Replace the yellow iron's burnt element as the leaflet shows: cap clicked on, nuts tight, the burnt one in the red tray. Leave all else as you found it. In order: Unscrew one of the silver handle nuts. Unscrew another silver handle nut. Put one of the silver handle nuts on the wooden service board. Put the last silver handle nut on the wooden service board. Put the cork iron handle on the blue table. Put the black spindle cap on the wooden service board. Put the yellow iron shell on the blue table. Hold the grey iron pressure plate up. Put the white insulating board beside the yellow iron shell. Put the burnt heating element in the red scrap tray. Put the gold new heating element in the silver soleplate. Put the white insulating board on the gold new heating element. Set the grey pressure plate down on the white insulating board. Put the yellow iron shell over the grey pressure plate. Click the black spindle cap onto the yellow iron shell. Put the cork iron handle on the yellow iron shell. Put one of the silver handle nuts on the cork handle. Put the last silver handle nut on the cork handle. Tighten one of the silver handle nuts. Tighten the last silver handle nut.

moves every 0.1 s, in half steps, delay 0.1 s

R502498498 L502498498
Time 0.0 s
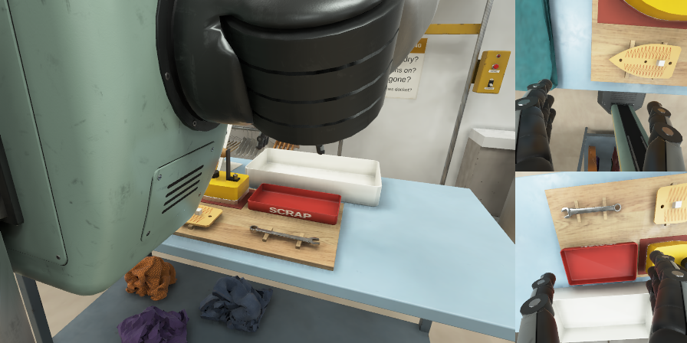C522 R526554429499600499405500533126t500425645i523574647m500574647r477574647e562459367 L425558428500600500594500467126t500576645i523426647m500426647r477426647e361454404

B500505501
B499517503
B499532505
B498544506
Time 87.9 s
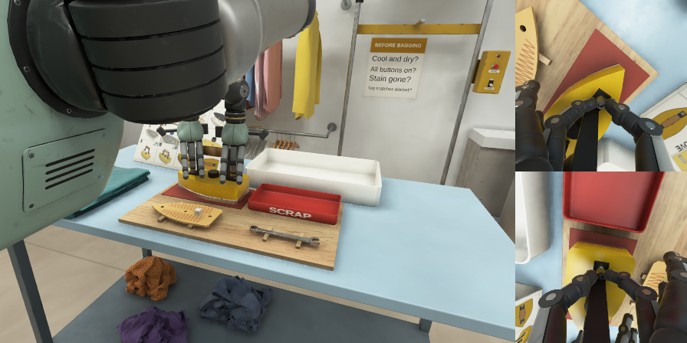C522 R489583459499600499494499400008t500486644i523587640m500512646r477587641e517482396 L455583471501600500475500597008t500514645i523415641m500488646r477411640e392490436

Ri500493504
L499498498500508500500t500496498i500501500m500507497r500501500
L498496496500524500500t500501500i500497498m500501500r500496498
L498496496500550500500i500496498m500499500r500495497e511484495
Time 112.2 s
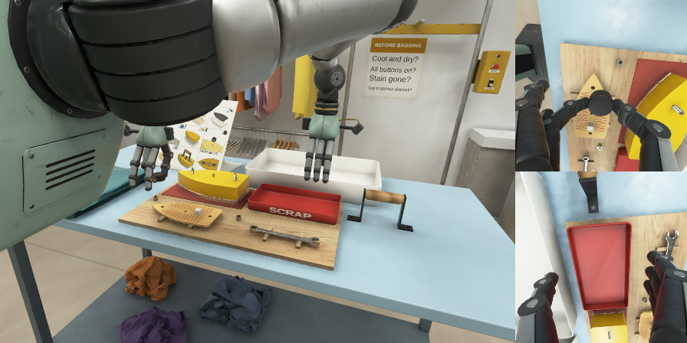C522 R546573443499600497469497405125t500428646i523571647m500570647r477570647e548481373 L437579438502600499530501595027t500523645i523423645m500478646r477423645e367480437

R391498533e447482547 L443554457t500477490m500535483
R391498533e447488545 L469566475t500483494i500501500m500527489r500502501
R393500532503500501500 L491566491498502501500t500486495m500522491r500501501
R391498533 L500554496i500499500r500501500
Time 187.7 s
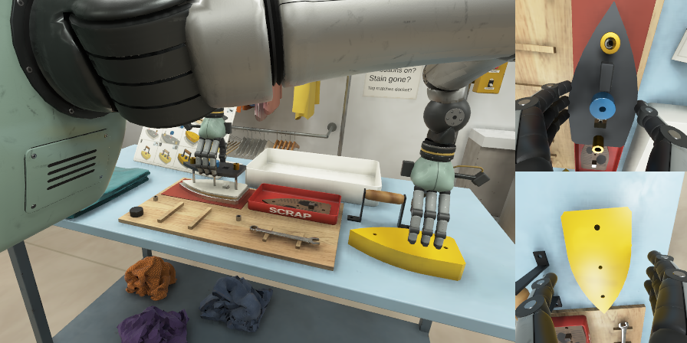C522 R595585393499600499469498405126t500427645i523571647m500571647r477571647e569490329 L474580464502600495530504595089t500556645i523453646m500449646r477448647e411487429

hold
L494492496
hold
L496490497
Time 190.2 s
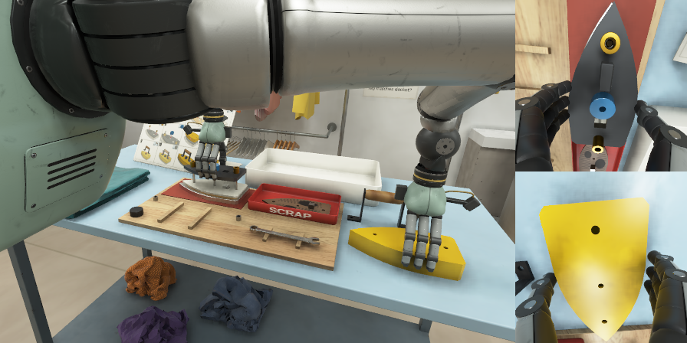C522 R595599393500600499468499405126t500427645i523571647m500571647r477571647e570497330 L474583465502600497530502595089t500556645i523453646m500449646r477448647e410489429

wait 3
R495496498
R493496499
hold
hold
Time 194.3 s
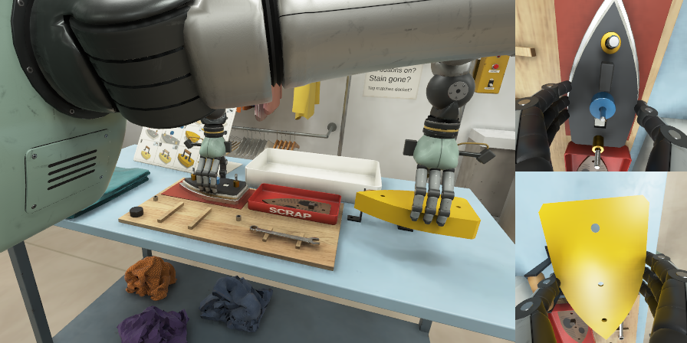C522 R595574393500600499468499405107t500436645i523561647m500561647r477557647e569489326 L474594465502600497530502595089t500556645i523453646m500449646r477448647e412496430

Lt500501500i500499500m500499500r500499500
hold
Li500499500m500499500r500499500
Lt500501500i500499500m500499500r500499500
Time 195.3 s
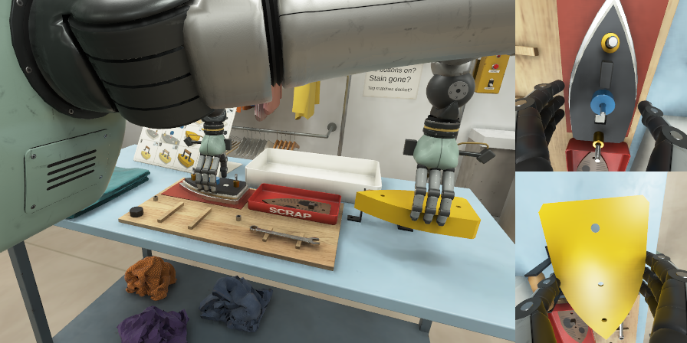C522 R595574393500600499468499405107t500436645i523561647m500561647r477557647e569489327 L474591465502600497530502595105t500563645i523441646m500440646r477438647e411494430

L477438485t500498500
L457442468
L431464452
L417492441
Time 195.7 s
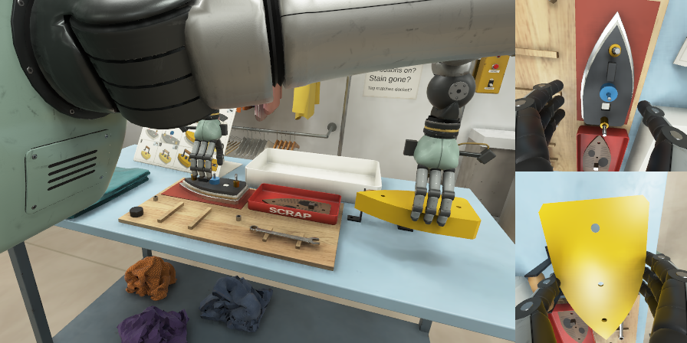C522 R595574393500600499468499405107t500436645i523561647m500561647r477557647e569489327 L470579462502600498530502596103t500561645i523441646m500440646r477440647e403485432

L408504434500502500500e404488524
L410506433e412490516
L411506435
L411506435500500500500
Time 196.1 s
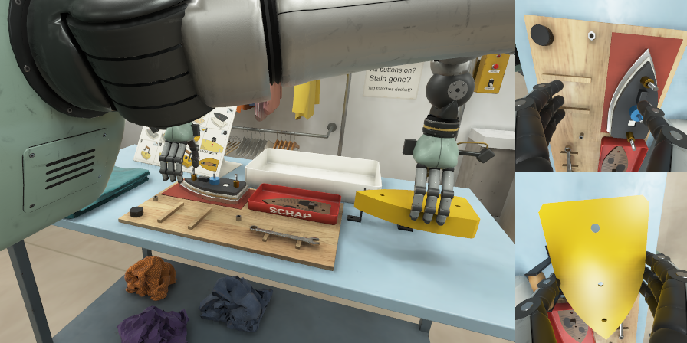C522 R594573393500600499468499405107t500436645i523561647m500561647r477557647e569489327 L452579449502600499530501595103t500561645i523441646m500440646r477440646e382482437

L416506440
L422506443
L433504451
L446502460501502502500
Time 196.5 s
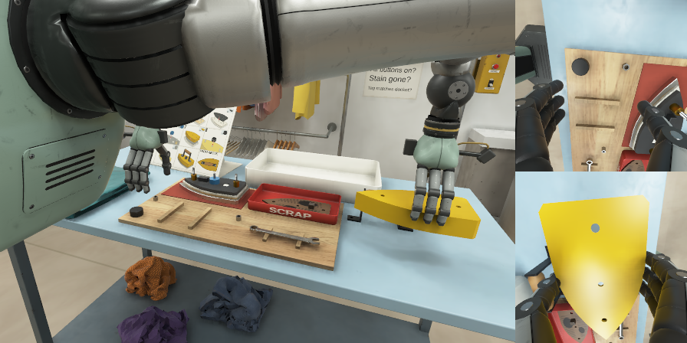C522 R595573393500600499468499405107t500436645i523561647m500561647r477557647e569489327 L434580435502600499531500595103t500561645i523441646m500440646r477440646e364482437

L459502472
L472502480
L483500488
hold
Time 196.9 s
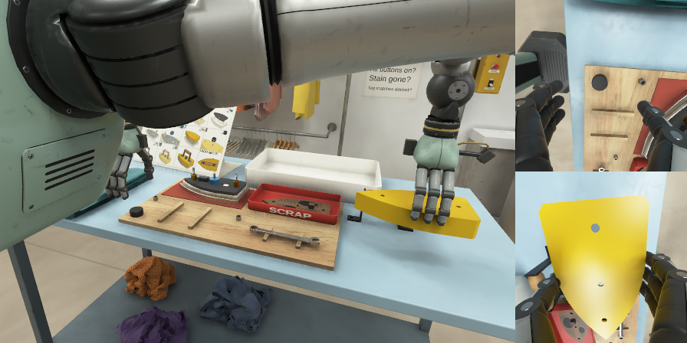C522 R595573393500600499468499405107t500436645i523561647m500561647r477557647e569489327 L426581429502600500531499595103t500561645i523441646m500440646r477440647e356483436

hold
hold
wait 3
L497500499
Le506494499
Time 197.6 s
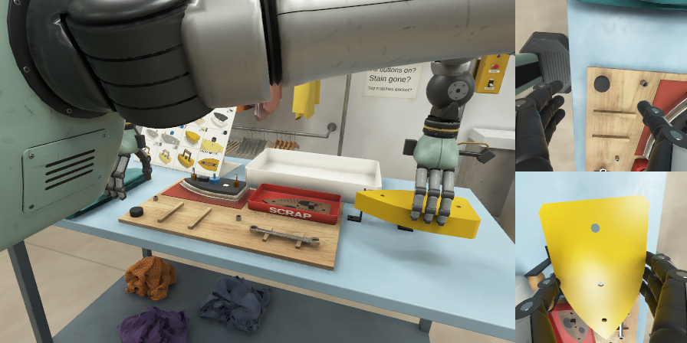C522 R595573393500600499468499405107t500436645i523561647m500561647r477557647e569489327 L425581429501600500531500595103t500561645i523441646m500440646r477440646e356483436

hold
hold
hold
Lt500502501i500493499m500498501r500493499
Lt500507501i500479496m500493501r500484497
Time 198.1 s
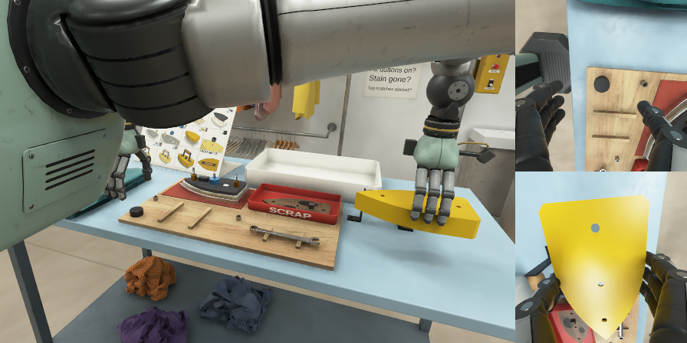C522 R595573393500600499468499405107t500436645i523561647m500561647r477557647e569489327 L425581429501600500531500595103t500561645i523441646m500440646r477440646e356482436

Lt500511501i500466489m500489501r500468490
Li500467486m500488500r500468487
Lt500508499i500478488r500476488
Lt500505499
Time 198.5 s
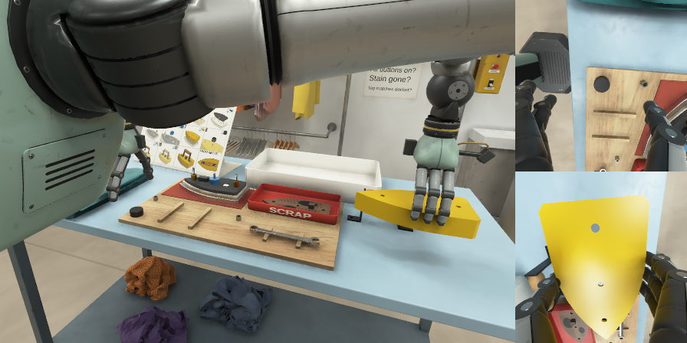C522 R595573393500600499468499405107t500436645i523561647m500561647r477557647e569489327 L425581429501600500531500595126t500571646i523406636m500428647r477408637e356482436

Li500494495r500492494
hold
L497502499t500498500m500502500
L497516499t500494500m500506500
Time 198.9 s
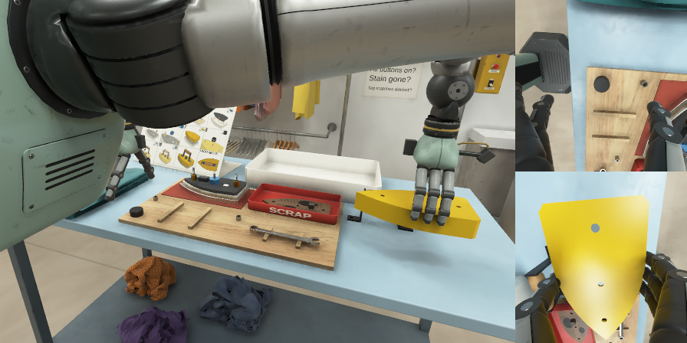C522 R595573393500600499468499405107t500436645i523561647m500561647r477557647e569489327 L425581429501600500531500595126t500576645i523398630m500426647r477398629e356482436

L497530499t500491500m500509500
L499534498t500489500m500510500
L496528497t500490499m500510499
L496514497t500492499m500510499
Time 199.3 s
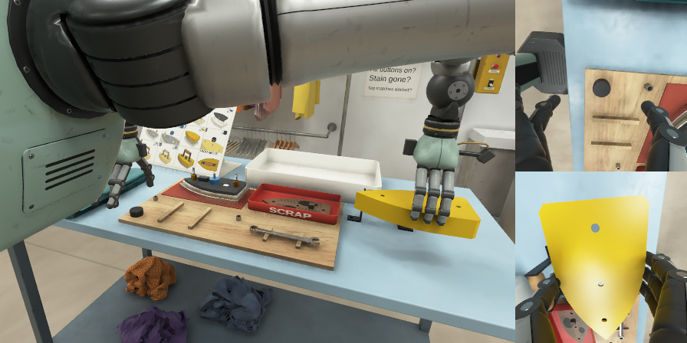C522 R595573393500600499468499405107t500436645i523561647m500561647r477557647e569489327 L425588429501600500531500595111t500565645i523398629m500436647r477397629e357485437

Lt500494500m500510500
Lt500494500m500510500
Lt500494500m500511500
Lt500493500m500511500
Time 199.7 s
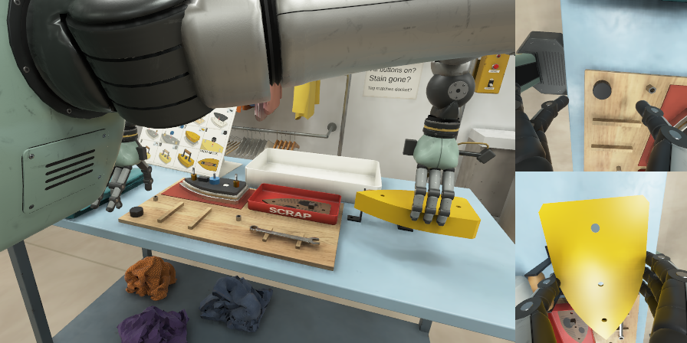C522 R595573393500600499468499405107t500436645i523561647m500561647r477557647e569489327 L425589429501600500531500595094t500559645i523398629m500447647r477397629e358487437

Lt500492500m500512500
Lt500491500m500512500
Lt500491500m500510500
Lt500491500m500505500
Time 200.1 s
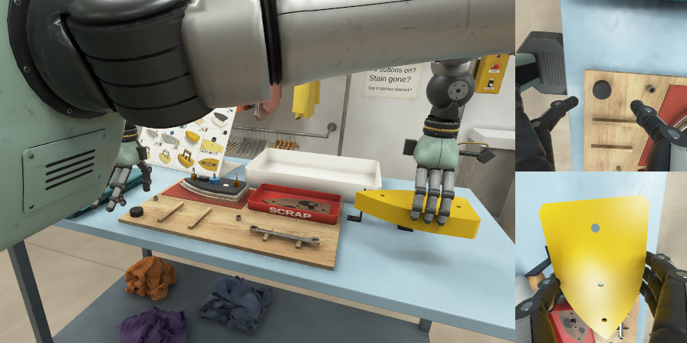C522 R595573393500600499468499405107t500436645i523561647m500561647r477557647e569489327 L425589429501600500531500595073t500551645i523398629m500460647r477397629e358487437

Lt500491500m500504500
Lt500492500m500502500
Lt500491500
Lt500496500
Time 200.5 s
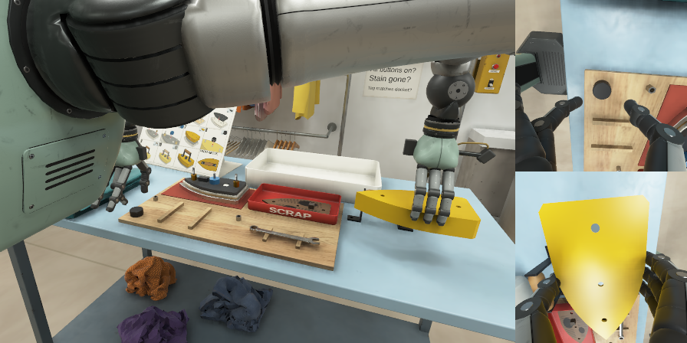C522 R595573393500600499468499405107t500436645i523561647m500561647r477557647e569489327 L425589429501600500531500595058t500542645i523398629m500466647r477397629e358487437

Lt500495500
Lt500497499m500506499r500501501
Lt500499500m500501500r500501500
Lt500498500m500499500
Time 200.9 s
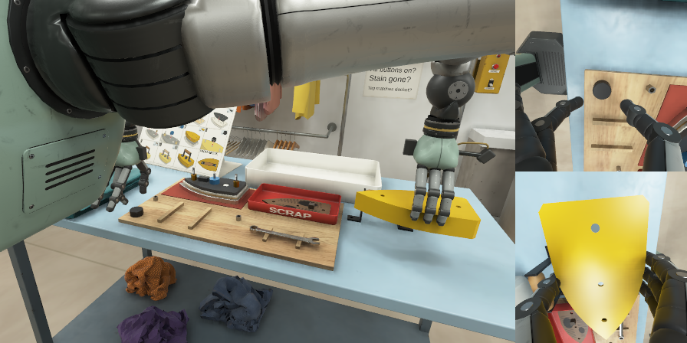C522 R595573393500600499468499405107t500436645i523561647m500561647r477557647e569489327 L425589429501600500531500595049t500536645i523398629m500469646r477397629e358487437

Lr500499499
Lm500498500r500496496
Lr500496496
L497500499
L498512501r500496497
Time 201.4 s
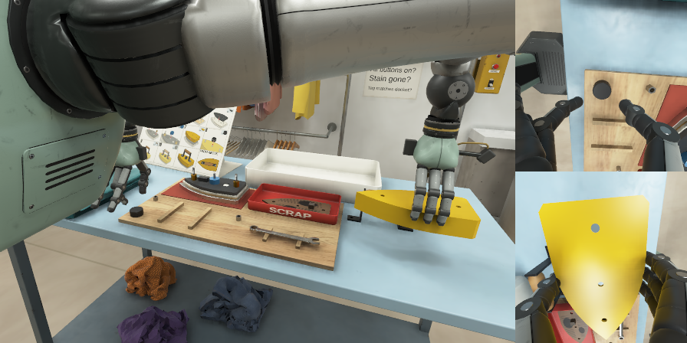C522 R595573393500600499468499405107t500436645i523561647m500561647r477557647e569489327 L425589429501600500531500595050t500535645i523398629m500467647r477400631e358487437

L498528501500498500500
L498536501
L497536499r500499499
L497530499
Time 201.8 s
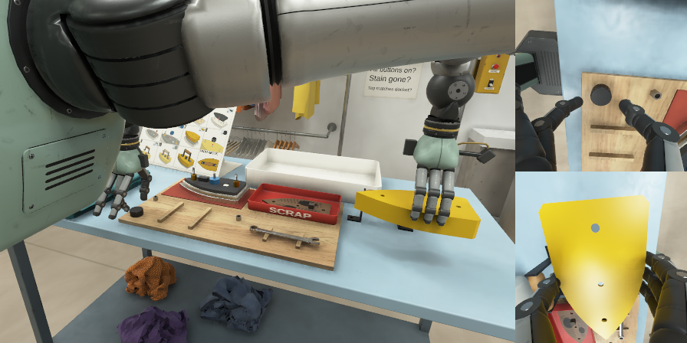C522 R595574393500600499468499405107t500436645i523561647m500561647r477557647e569489327 L425595429501600500531500595050t500535645i523398629m500467647r477397628e359490438

L496524497
L499514498
hold
hold
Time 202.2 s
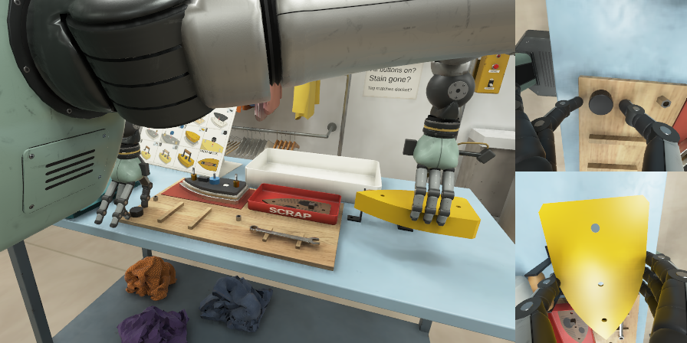C522 R595573393500600499468499405107t500436645i523561647m500561647r477557647e569489327 L425599429501600500531500595050t500535645i523398629m500467647r477397629e360494439

Lt500499500m500501500
Lt500496500m500504500
Lt500495500m500505500
Lt500495500m500505500
Lt500495500m500505500
Lt500494500m500505500
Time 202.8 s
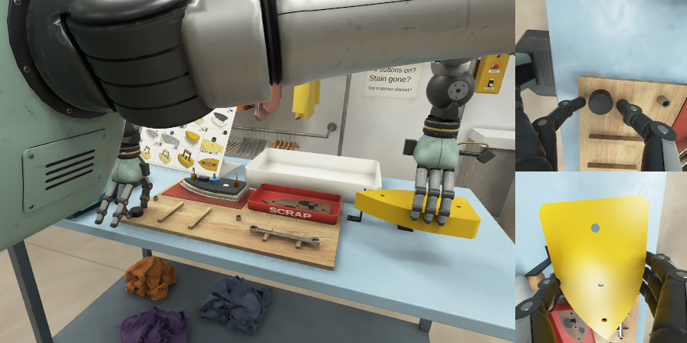C522 R595573393500600499468499405107t500436645i523561647m500561647r477557647e569489327 L425599429501600500531500595041t500530645i523398629m500471647r477397629e360494439

Lt500494500m500505500
Lt500494500m500505500
Lt500494500m500505500
Lt500494498m500508497r500501501
Lt500483493i500504504m500526489r500505504
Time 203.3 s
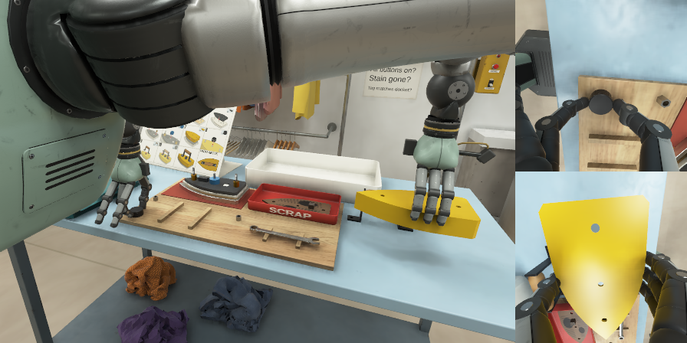C522 R595573393500600499468499405107t500436645i523561647m500561647r477557647e569489327 L425599429501600500531500595031t500525645i523398629m500476647r477397629e360494439

Lt500472487i500506505m500541478r500506505
Ri500477502r500478501 L496492497t500469485i500506505m500544474r500506505
L496486497i500506505m500545474r500506505
L497478499t500470485i500506505r500506505
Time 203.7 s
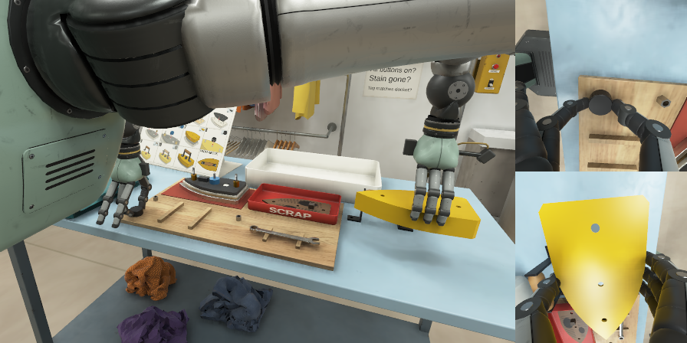C522 R595574393500600499468499405107t500436645i523561647m500561647r477557647e569489327 L425599429501600500531500595027t500522644i523403634m500478646r477402633e360494439

L499472498i500507505r500507505
L497456499r500507505e496468496
L497442499e490460494
L497436499i500505503r500505503e489460492
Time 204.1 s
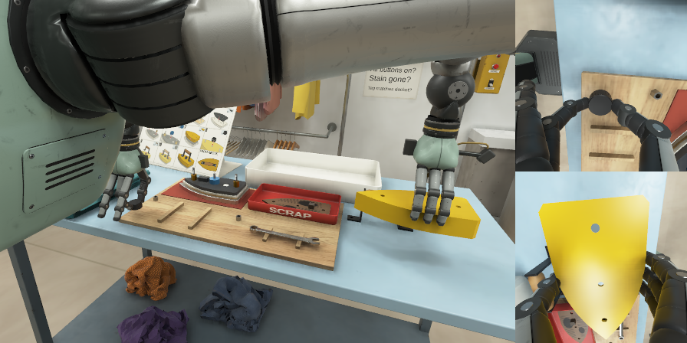C522 R595573393500600499468499405107t500436645i523561647m500561647r477557647e569489327 L425593429501600500531500595026t500522644i523410639m500478646r477409639e358489438

L496440497i500506503r500503502e491464491
L497448499
L499460498i500504502r500502501
L497476499i500505502r500501500
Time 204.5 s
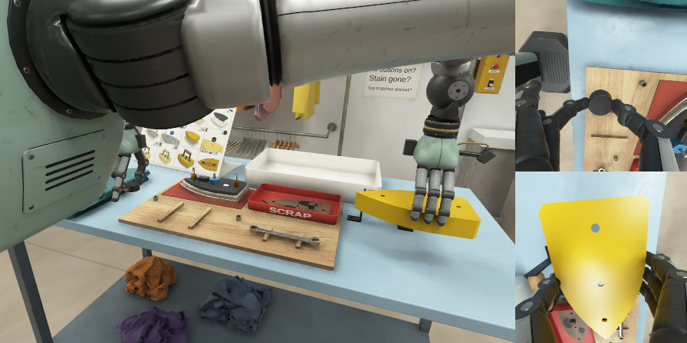C522 R595574393500600499468499405107t500436645i523561647m500561647r477557647e569489327 L425580429502600500531500595026t500522644i523416642m500478646r477413641e356481436

hold
Li500505502r500502501
Lr500504502
R493496499
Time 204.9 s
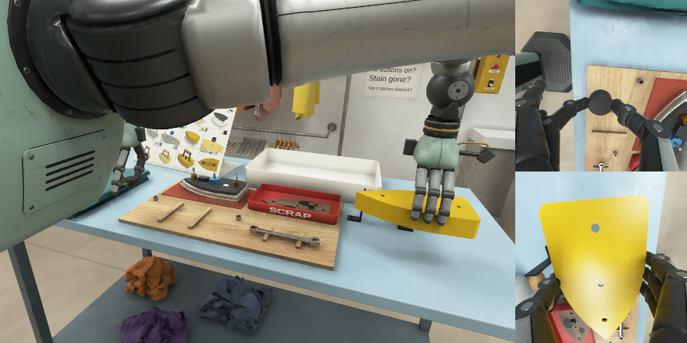C522 R595573393500600499468499405107t500436645i523561647m500561647r477557647e569489327 L425577429501600500531500595026t500522644i523421644m500478646r477415642e356480435

R479496508
R461496520
R441494534 Lr500502501
R424494545
